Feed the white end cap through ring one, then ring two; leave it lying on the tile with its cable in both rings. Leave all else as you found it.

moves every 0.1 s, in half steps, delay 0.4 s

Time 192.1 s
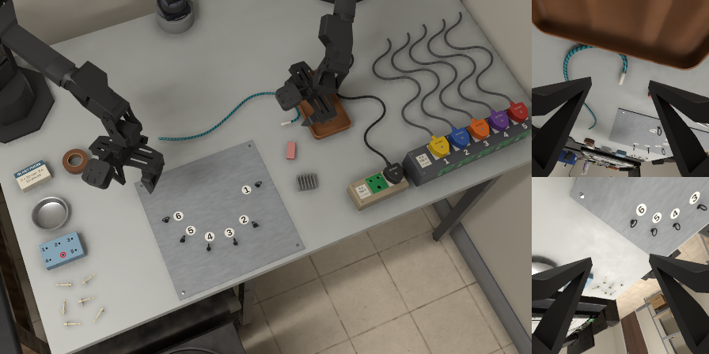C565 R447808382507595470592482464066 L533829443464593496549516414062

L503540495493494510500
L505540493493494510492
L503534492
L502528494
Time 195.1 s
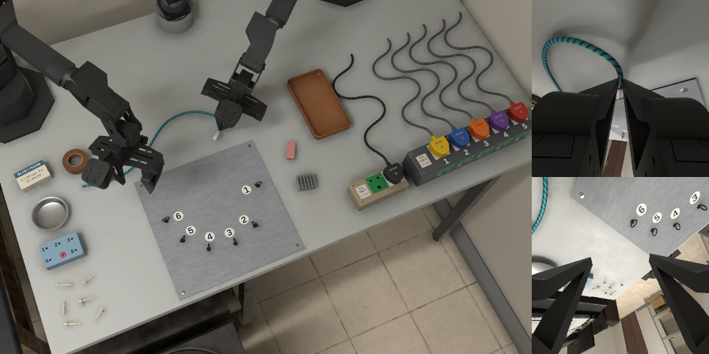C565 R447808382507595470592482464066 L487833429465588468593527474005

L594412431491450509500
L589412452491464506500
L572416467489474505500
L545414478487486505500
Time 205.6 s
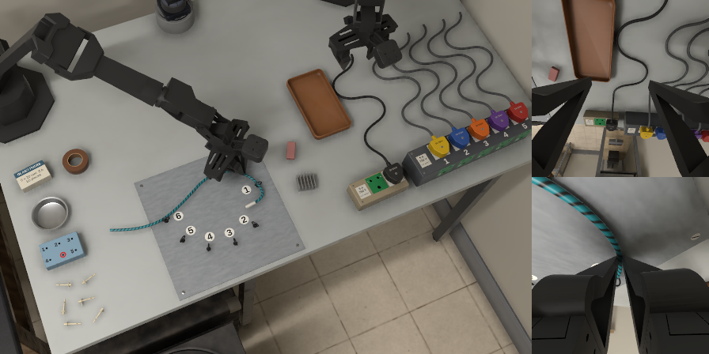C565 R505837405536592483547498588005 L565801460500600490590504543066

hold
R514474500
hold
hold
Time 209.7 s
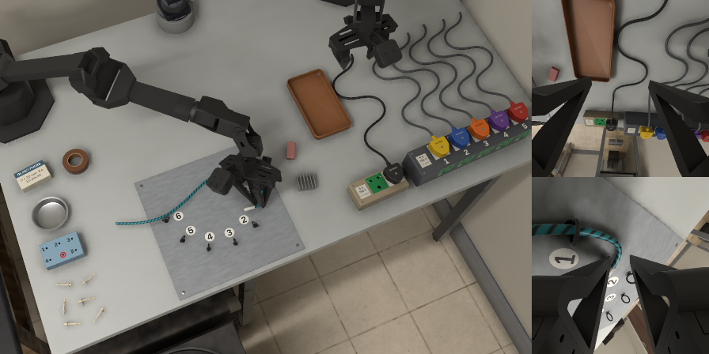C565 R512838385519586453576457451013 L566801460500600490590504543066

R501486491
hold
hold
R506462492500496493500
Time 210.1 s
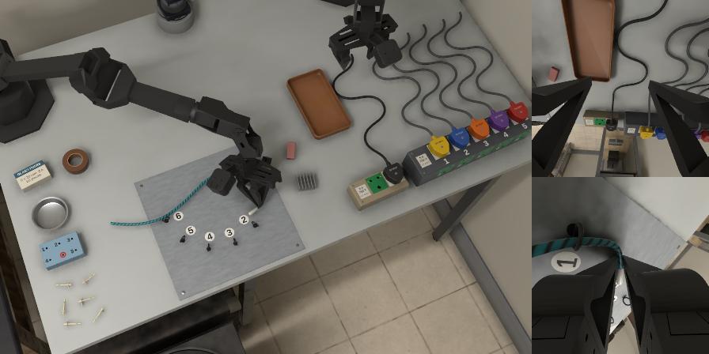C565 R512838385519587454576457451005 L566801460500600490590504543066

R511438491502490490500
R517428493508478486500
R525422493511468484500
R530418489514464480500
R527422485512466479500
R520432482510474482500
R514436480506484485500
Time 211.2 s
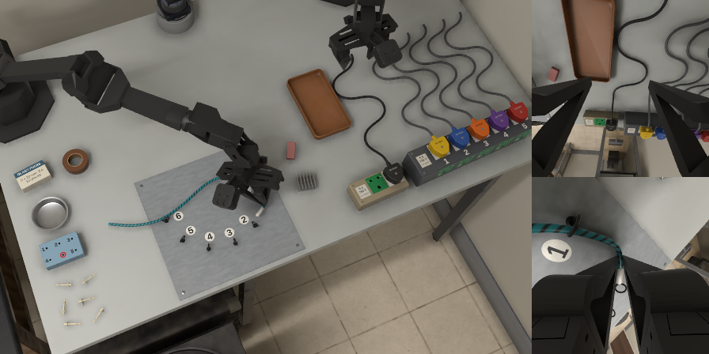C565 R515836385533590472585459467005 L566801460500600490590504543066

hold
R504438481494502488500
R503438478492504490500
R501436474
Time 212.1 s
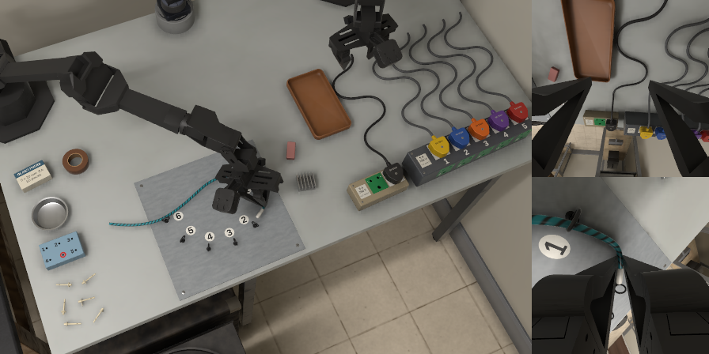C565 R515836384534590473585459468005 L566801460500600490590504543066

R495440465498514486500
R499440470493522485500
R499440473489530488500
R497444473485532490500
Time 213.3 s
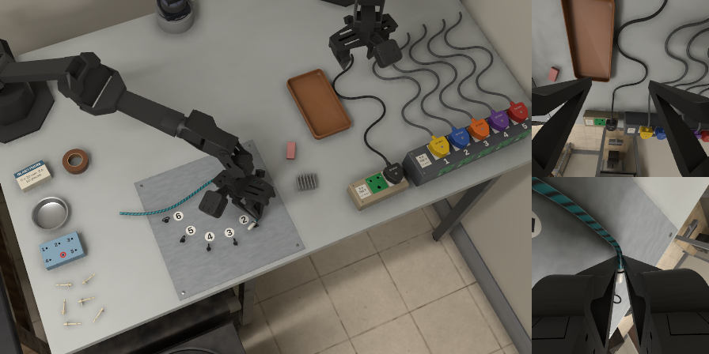C565 R511836376529588462574454452005 L566801460500600490590504543066

R509470494497504493500
R509470494497508491500
R510470492499516487500
R512470494500520486500
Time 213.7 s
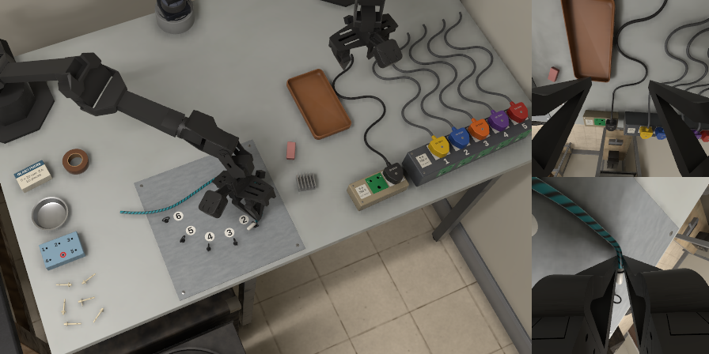C565 R511836376529587461574454452005 L566801460500600490590504543066

R510472492500520486500
R509470494499516487500
R509470494
R509472494499506492520
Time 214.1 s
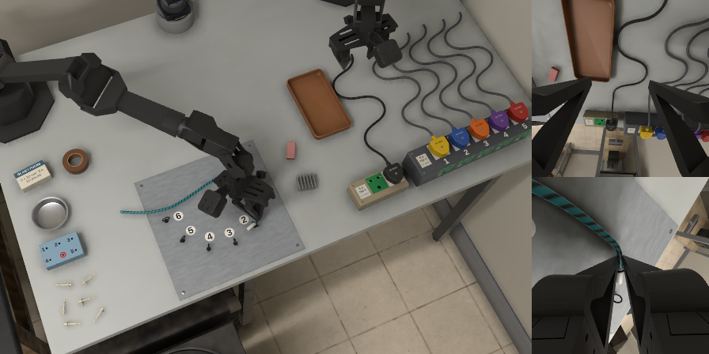C565 R511836376529587460570452447005 L566801460500600490590504543066

R511472495497502493500
hold
hold
hold
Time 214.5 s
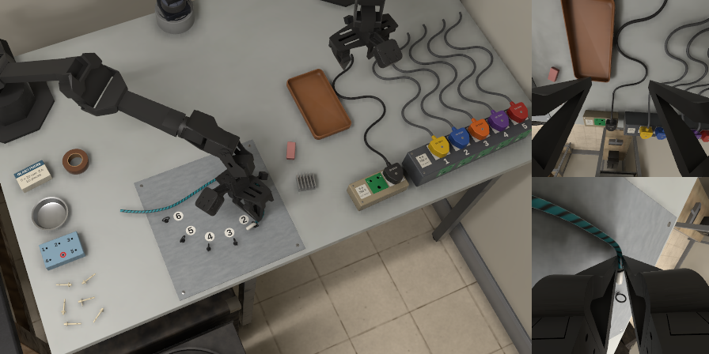C565 R511836375529587459564451441005 L566801460500600490590504543066

hold
R511450498496494492500 L501478481490510498500
R514436500495484494506 L496478463486520495500
R520438509493468500500 L490482434480538493500
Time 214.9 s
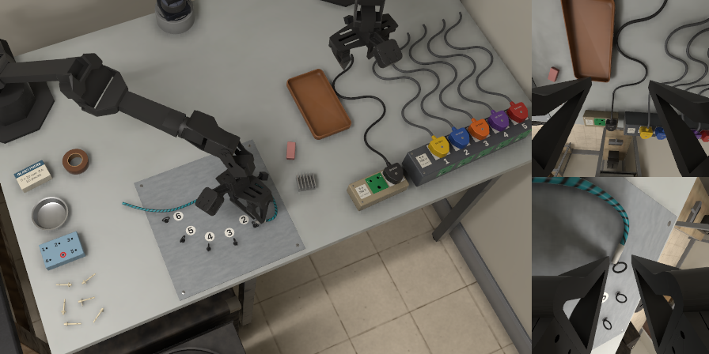C565 R511836375529587459564451441025 L566801460500600490590504543066

R529442515491456506511 L482490410477554491500
R533440518484450509500 L481500394472566491500
R535446520479446512500 L482506385470570491500
R533466526471446517500 L486508380467572494500
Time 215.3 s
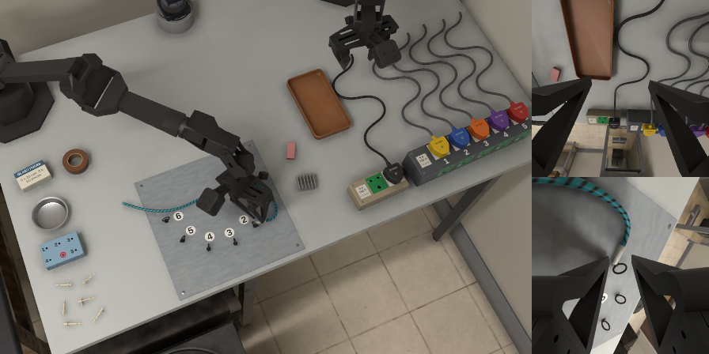C565 R512836376529587461569452446031 L566800457501599487593504536066

R535468530466446518500 L486510380468572497500
R537456531458450515500 L487512379468570500500
R538444529456454511503 L489516380467568502500
R536448525458460505500 L486520383468568504500
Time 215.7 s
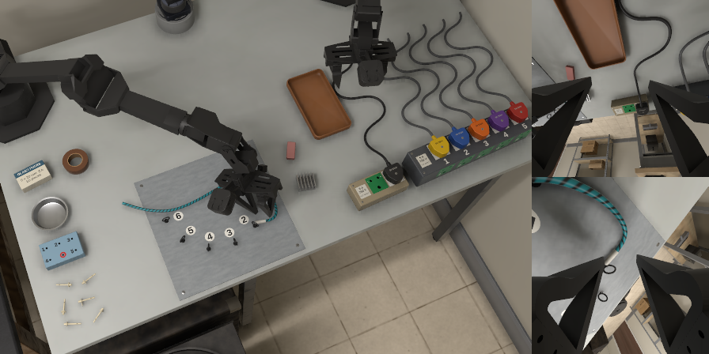C565 R515833378532587462585456472037 L563803442498597475600501497066

R530460521462468503500 L487522386468570507500
R522466513471476499500 L488522387470568511500
R518456505477486494500 L492520392472564512500
R516446501 L495512409478552511500
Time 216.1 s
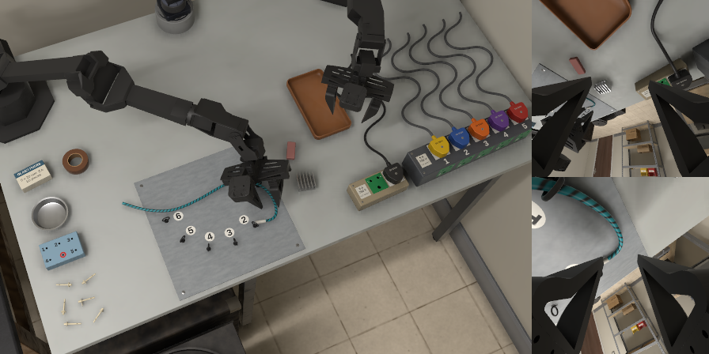C565 R519831382534582453593463503040 L560809425485593465590498457066

L498502430482538509500
L498488454487522505500
R512436501495498489500
hold
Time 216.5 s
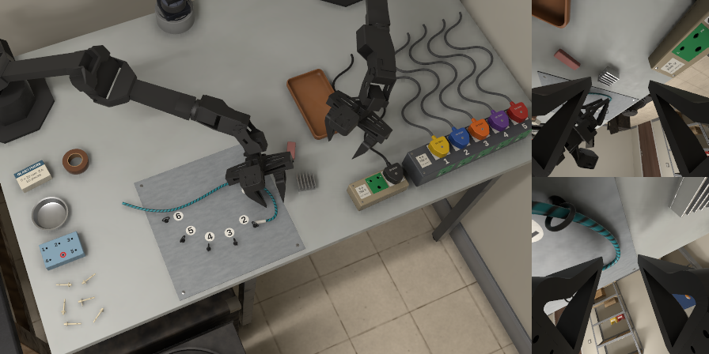C565 R521835384535578448593468516040 L557817409467587463568495427066

L502472490492502501500
hold
hold
R511452498497496493494
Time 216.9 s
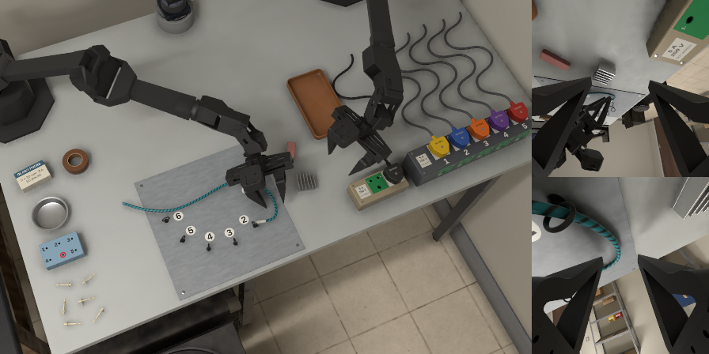C565 R521835384536577447593469517040 L557819405462585464561495421066

R509466494498494499483
R507472493499490502500
R505478489499490502490
R501492491500492503500
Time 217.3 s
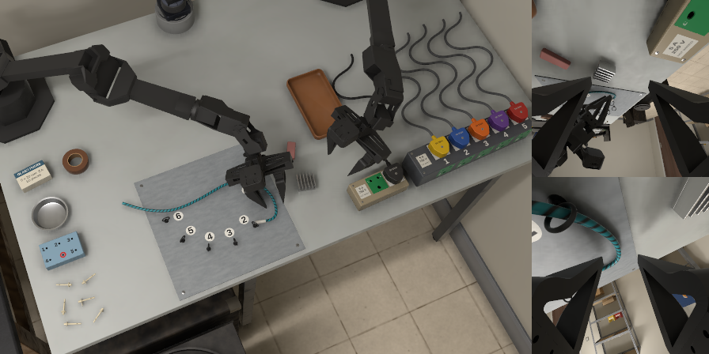C565 R521835384536577447593469517037 L556818405461585464561494421066

R500494493499494502500
R502492494
R505486496498498496482
hold
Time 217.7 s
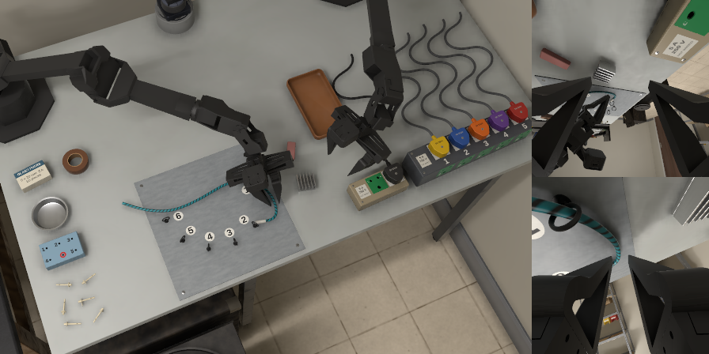C565 R521836384535579450594473522018 L556818405461585464561494421066

hold
R503482495
hold
hold
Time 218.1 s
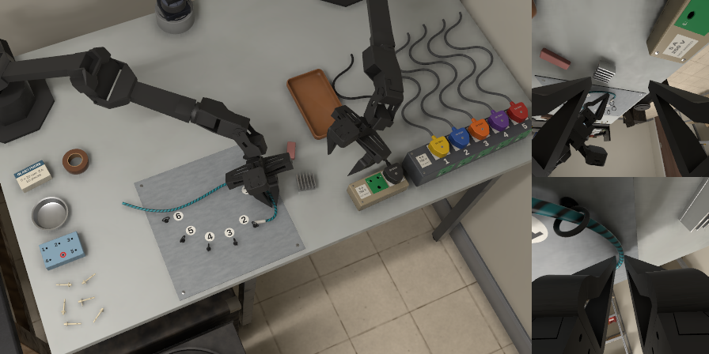C565 R520837384535579451593473524005 L556818405461585464561494421066

hold
R507456493497496493500
R510436492497492491500
R511428495496480492500
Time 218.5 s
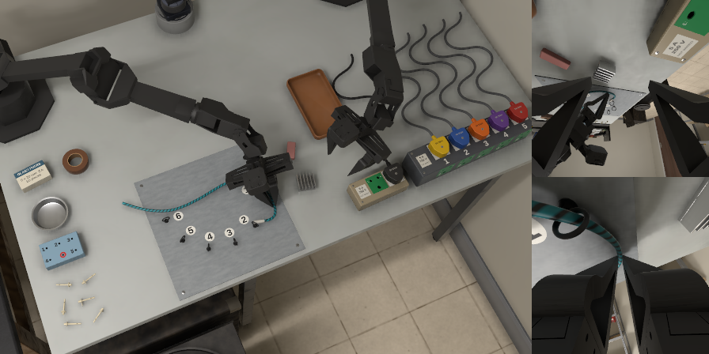C565 R521838384535579450593473524005 L556818405461585464561494421066

R510424500496472492500
R510424502496464492500
R508428503497462493500
R504434501496462495500
R503436500496466495500
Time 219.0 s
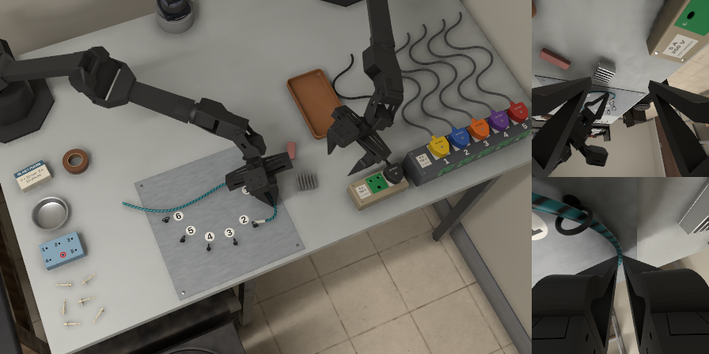C565 R521837385538580453591475532005 L556818405461585464561494421066

R501438496496476492500
R500438493497484491500
hold
R502440490
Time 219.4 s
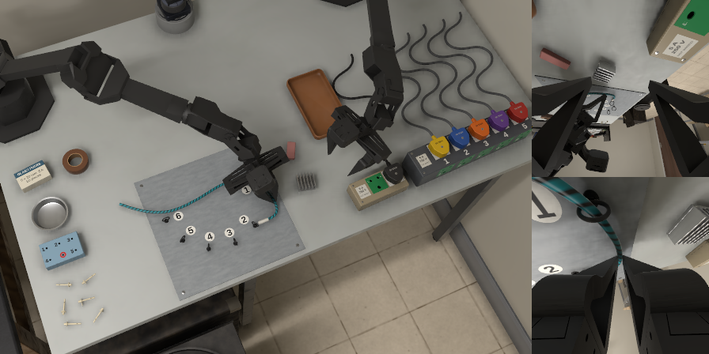C565 R520836387545581462583477551005 L556818405461585464561494421066

hold
hold
hold
R511438495492500490500
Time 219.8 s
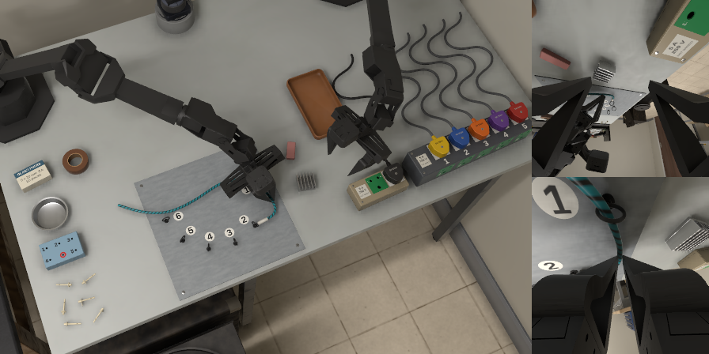C565 R519836387547581466579477557005 L556818405461585464561494421066

R513438502491500489500
R514436505486502488500
R513436509482502487500
R515436510481500489500
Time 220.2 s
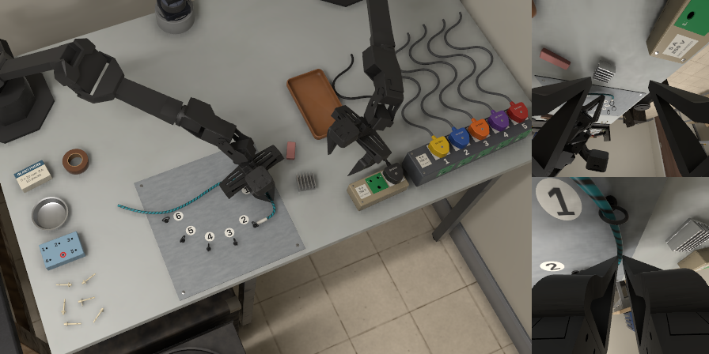C565 R519836387547581466579478557005 L556818405461585464561494421066

R514438508482498490500
R513440502488498489500
hold
R511438498
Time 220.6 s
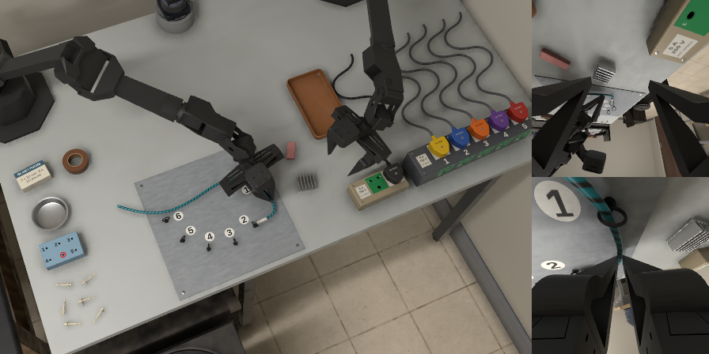C565 R519835388547579460580480557005 L557818405461585464561494421066

R511438498495500489500
hold
hold
hold
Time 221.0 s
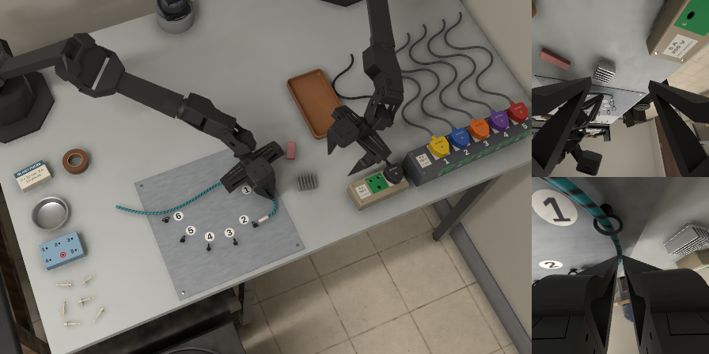C565 R520835388547577458580483558005 L557818405461585464561494421066

R512438501495500489500
R512438501491500489500
R512438501485502490500
R512438501479502488500
R512438501476502488500
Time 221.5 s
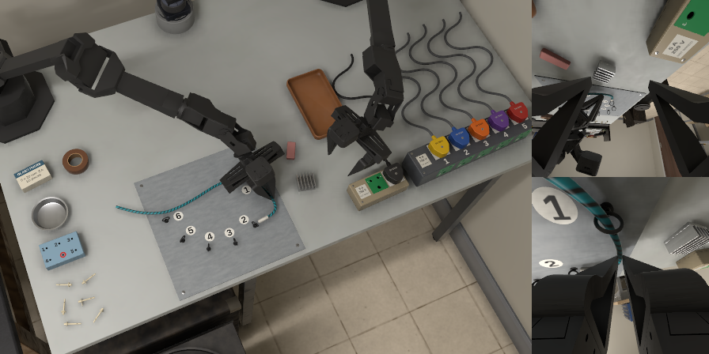C565 R519835388547577457580483558005 L557818405461585464561494421066

R512440501474500489500
R512444501478500490500
R512448501482500490500
hold
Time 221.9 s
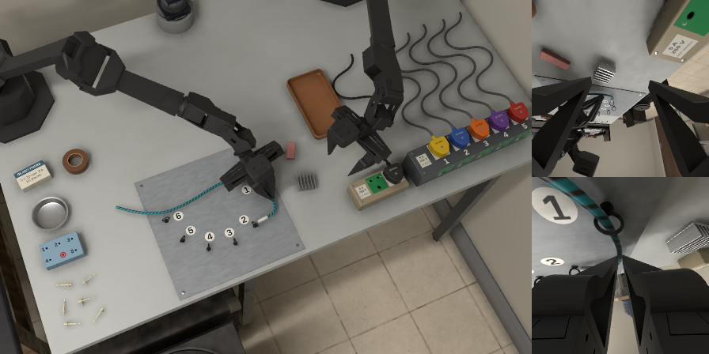C565 R519835388547573451581486557005 L557818405461585464561494421066

hold
hold
R509454501496498492500
hold
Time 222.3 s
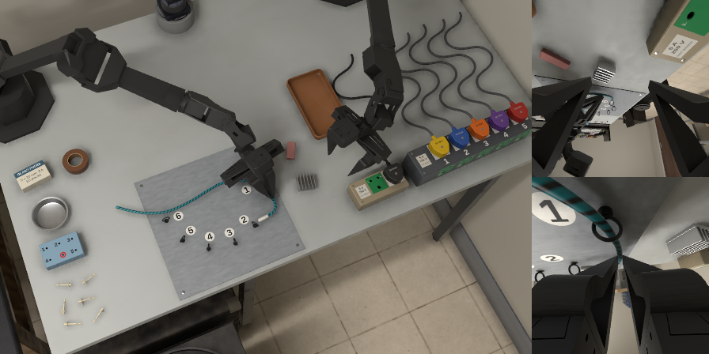C565 R520835388547568444581491558005 L557818405461585464561494421066

hold
hold
R508446496
R507442490499500492500
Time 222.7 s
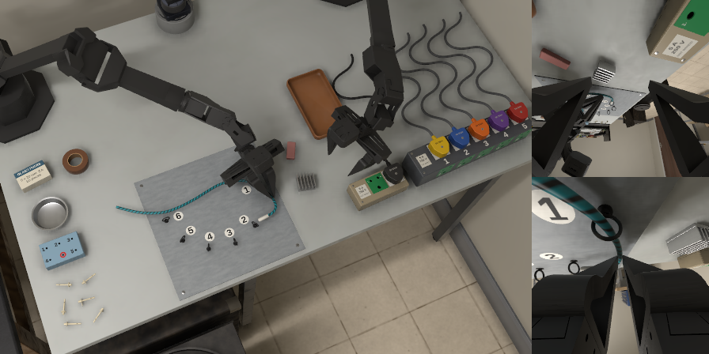C565 R519835388547568444581491558005 L557818405461585464561494421066

R505440486
R502438480
R502436477
R501436474497502491500
R500440478
R499442480499502492500
